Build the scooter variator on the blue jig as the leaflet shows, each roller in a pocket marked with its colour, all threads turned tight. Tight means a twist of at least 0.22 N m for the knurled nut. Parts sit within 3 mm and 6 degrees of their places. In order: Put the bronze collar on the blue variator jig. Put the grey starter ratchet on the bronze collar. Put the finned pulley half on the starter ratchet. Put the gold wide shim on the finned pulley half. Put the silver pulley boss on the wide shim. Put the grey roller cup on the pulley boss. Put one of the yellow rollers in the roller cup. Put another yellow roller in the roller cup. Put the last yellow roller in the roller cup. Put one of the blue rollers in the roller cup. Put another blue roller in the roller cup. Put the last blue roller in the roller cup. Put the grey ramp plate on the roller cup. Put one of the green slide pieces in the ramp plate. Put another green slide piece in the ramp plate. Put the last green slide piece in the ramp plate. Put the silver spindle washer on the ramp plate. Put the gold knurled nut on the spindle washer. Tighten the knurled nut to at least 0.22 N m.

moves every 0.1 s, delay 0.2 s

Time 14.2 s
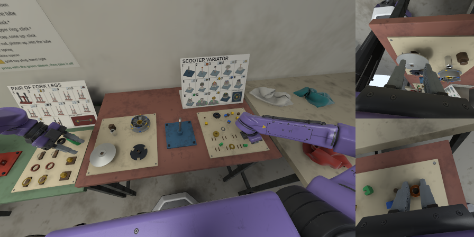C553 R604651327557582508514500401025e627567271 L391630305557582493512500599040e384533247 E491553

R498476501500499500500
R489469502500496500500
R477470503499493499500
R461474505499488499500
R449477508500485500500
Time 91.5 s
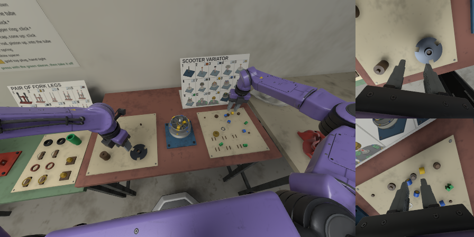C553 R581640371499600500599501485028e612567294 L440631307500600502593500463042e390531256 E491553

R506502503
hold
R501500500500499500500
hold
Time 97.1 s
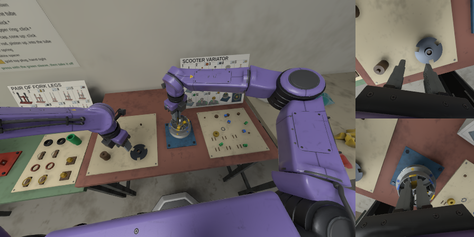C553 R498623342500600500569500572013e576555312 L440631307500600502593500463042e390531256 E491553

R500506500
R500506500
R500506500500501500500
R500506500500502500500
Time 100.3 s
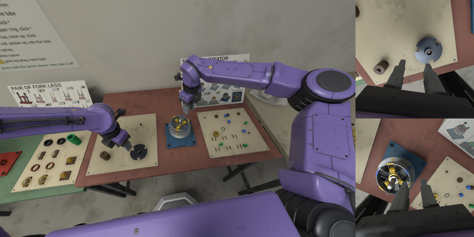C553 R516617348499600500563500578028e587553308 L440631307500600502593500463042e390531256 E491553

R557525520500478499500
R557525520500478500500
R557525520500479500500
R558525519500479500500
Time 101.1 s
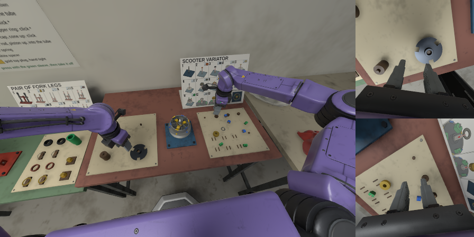C553 R556634362500600500515500599028e606561298 L440631307500600502593500463042e390531256 E491553

R533513511500488500500
R523509508501491500500
R514506505501494500500
R507503503
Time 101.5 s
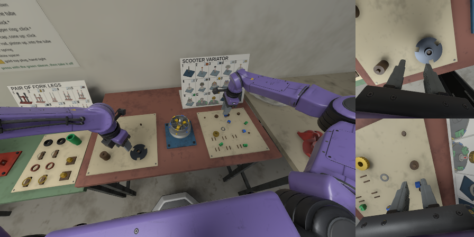C553 R570640367500600499498501600028e610564296 L440631307500600502593500463042e390531256 E491553

hold
hold
hold
R499506499500502499500
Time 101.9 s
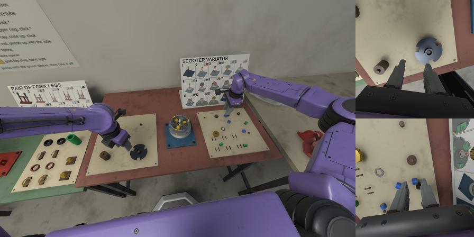C553 R572642368500600500494500600028e610565296 L440631307500600502593500463042e390531256 E491553

R499513499500504499500
R499520499500505500500
R500521500500505500500
R500515500
R500509499
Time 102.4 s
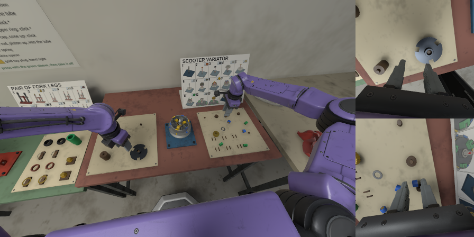C553 R572645368500600500497500600028e610566297 L440631307500600502593500463042e390531256 E491553

hold
hold
hold
R500500500500500500472
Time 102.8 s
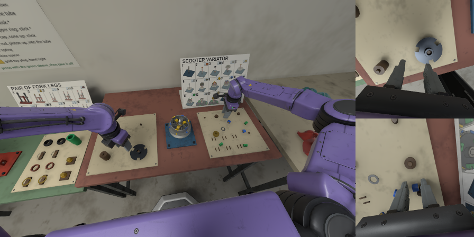C553 R572649368500600500500500600028e609567297 L440631307500600502593500463042e390531256 E491553

hold
hold
hold
hold
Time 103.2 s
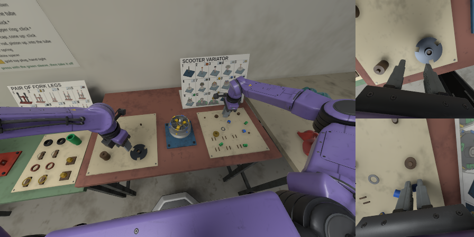C553 R572649368500600500500500600013e609567297 L440631307500600502593500463042e390531256 E491553

hold
R500488500
R499476499
R491468495500503502500
R480469489500507503500
R466472481500513506500
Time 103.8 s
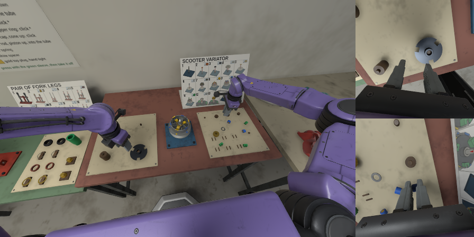C553 R572645367500600500500500600013e610566296 L440631307500600501593500463042e390531256 E491553

R456474476500516507500e507497492
R450476472501518509500
R448476472501519509500
R447476472502519509500
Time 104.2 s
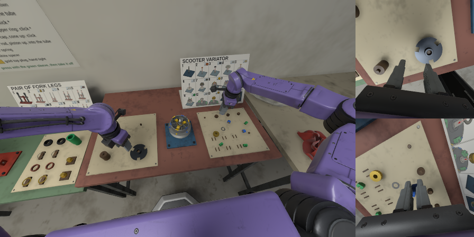C553 R560635361494600501515500599013e612563294 L440631307500600501593500463042e390531256 E491553

R447476472502519509500
R447477472503519508500
R448477472503519508500
R448476472504519508500
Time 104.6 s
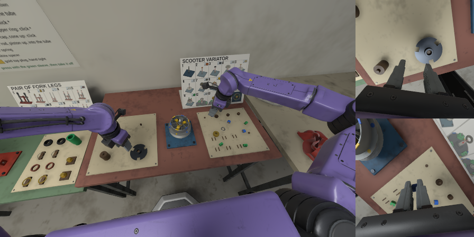C553 R542626351484599507538500593013e613562292 L440631307500600501593500463042e390531256 E491553

R448476472505518508500
R448476473505518508500
R450478474505518508500e483491513
R456484477505516507500e481492514
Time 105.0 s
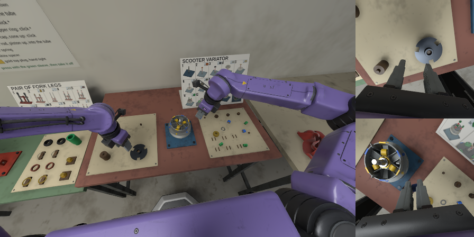C553 R524618341478596517558499582013e611560294 L440631307500600501593500463042e390531256 E491553

R464493481504514505500e482495514
R476506487503509503500
R487517493501505502500
R495521497
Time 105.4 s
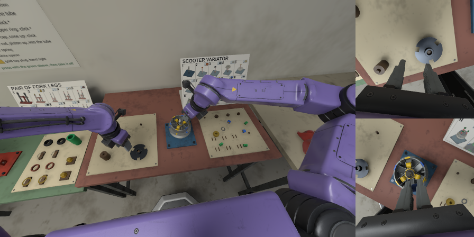C553 R509613334475593526572500569013e605556299 L440631307500600502593500463042e390531256 E491553

R499519499
hold
R500505500
hold
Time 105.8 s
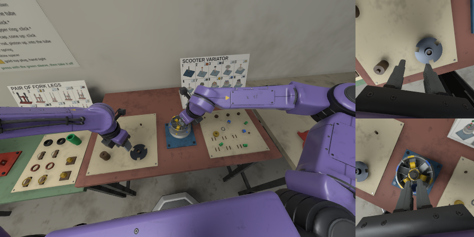C553 R506620332475593527574500567013e602558301 L440631307500600502593500463042e390531256 E491553

hold
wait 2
R500501501500501500500
R500503502
R499505503
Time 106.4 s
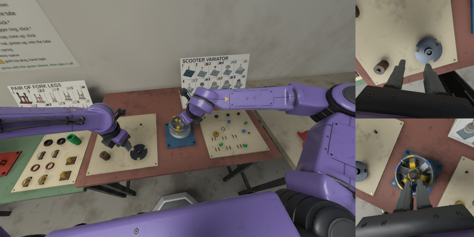C553 R506621332475593527574500567013e602559301 L440631307500600502593500463042e390531256 E491553

R499506503
R499506502
R499506501
R499506501
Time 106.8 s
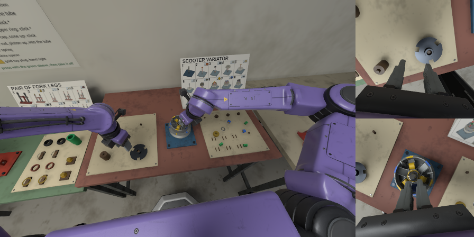C553 R506622333475593528574500567013e602559302 L440631307500600502593500463042e390531256 E491553

R499507500
R499507500
R499506500501501500500
R500505500501504500500
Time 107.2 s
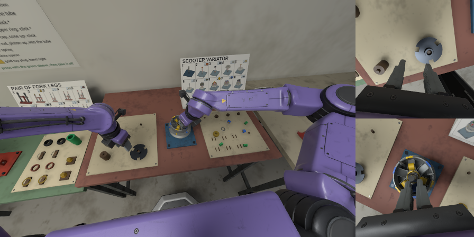C553 R506624334475593528574500567013e601560302 L440631307500600502593500463042e390531256 E491553

R500504500500504500510
R500503500500503500500
hold
hold
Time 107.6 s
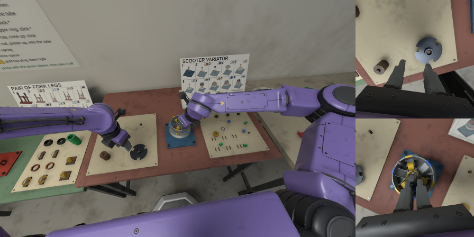C553 R506626334476593529577500564022e600561303 L440631307500600502593500463042e390531256 E491553

hold
R500500500500500500492
hold
hold
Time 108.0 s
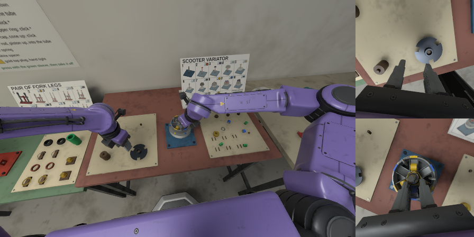C553 R506626334476593529577500564023e600561303 L440631307500600502593500463042e390531256 E491553

hold
hold
R501494498
R503487496
R504477494
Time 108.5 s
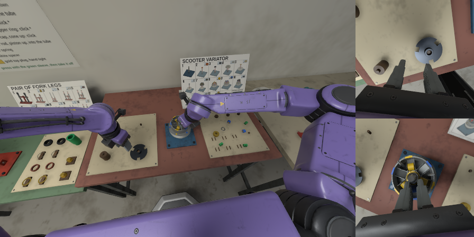C553 R506626334476593529577500564015e600561303 L440631307500600502593500463042e390531256 E491553

R506472494
R514477500498499499500
R525489507496497497513
R538505514495495496500
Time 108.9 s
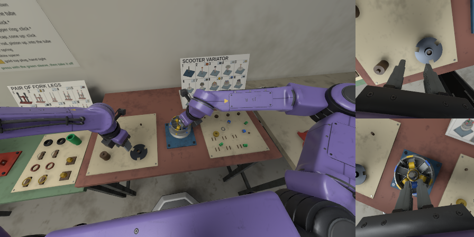C553 R507620332476593530577500564015e602558301 L440631307500600502593500463042e390531256 E491553

R548515518494494495500
R554521520493493494500
R555522521493493493500
R555522521494493493500
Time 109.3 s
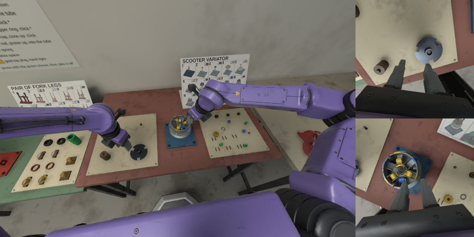C553 R518619336478595524574500567028e609559295 L440631307500600502593500463042e390531256 E491553

R555522521494493493500
R555522521494493493500
R555522521494493493500
R555522521494493493500
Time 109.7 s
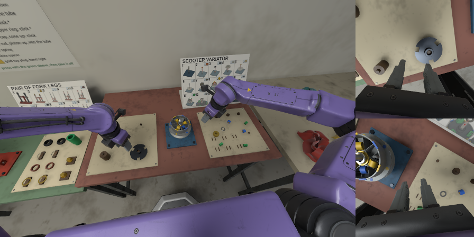C553 R538627343484598514568500574028e616563289 L440631307500600502593500463042e390531256 E491553

R555522521495493493500
R551520519495494493500
R546518517496494493500e500505501
R537514514497495494500e498505504
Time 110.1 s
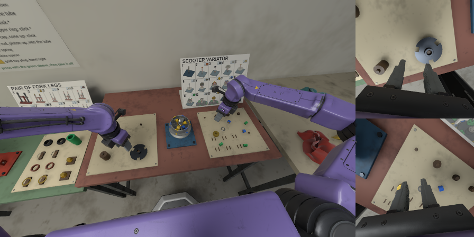C553 R557635351491599506561501579028e618565287 L440631307500600502593500463042e390531256 E491553

R530511512498496495500
R520507509
R513505506499499498500
R507502503
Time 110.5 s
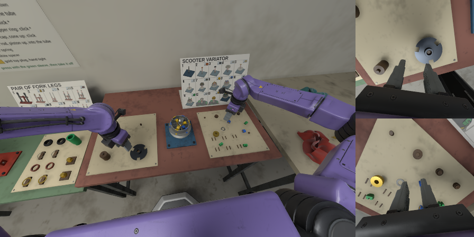C553 R571640356498600501556500583028e618566287 L440631307500600502593500463042e390531256 E491553

R503501501
hold
hold
R500506499500499499500
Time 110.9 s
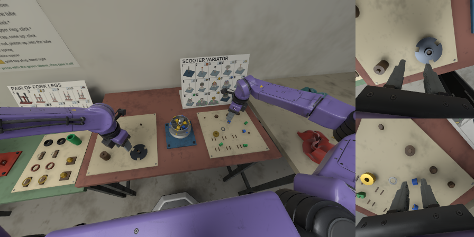C553 R575642358499600500555500584028e618567288 L440631307500600502593500463042e390531256 E491553

R499513499500498499500
R499520498500497499500
R499521499500497500500
R500515499
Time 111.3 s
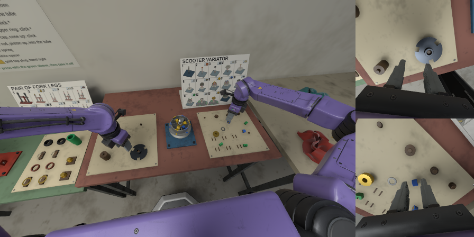C553 R575644357500600500554500584028e617567288 L440631307500600502593500463042e390531256 E491553

R500509500
hold
hold
hold
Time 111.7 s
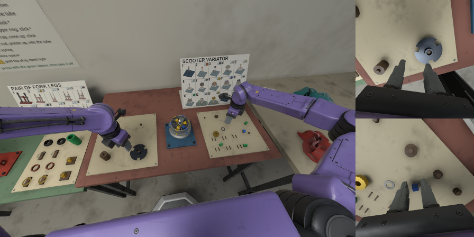C553 R575650357500600500552500585028e617569289 L440631307500600502593500463042e390531256 E491553

R500500500500500500472
hold
hold
hold
hold
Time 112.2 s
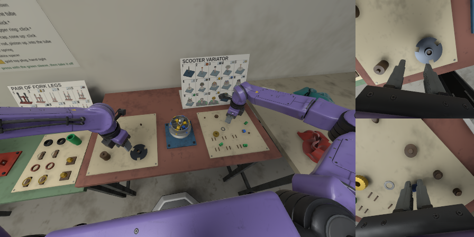C553 R575650357500600500552500585013e617569289 L440631307500600502593500463042e390531256 E491553

hold
R500487500
R498475499500499500500
R489466498501492502500
R477468496501484503500
R462472494502474505500
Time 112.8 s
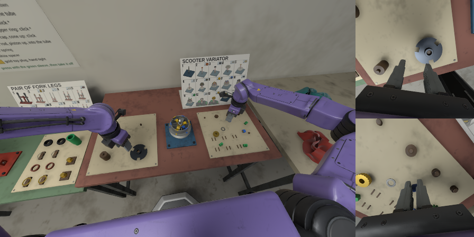C553 R574645357500600500551500586013e617568288 L440631307500600501593500463042e390531256 E491553

R452476493502467507500
R446477491501462508500
R445477490501461509500
R445477489500461509500
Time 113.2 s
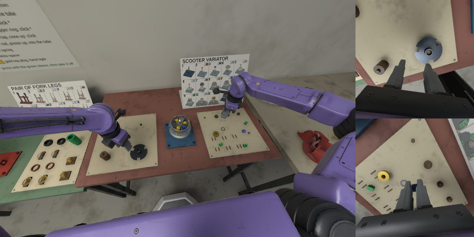C553 R561635355494600502522500598013e616564289 L440631307500600501593500463042e390531256 E491553

R445477489499461509500
R445477488497461509500
R445477488496461509500
R446478488495461508500
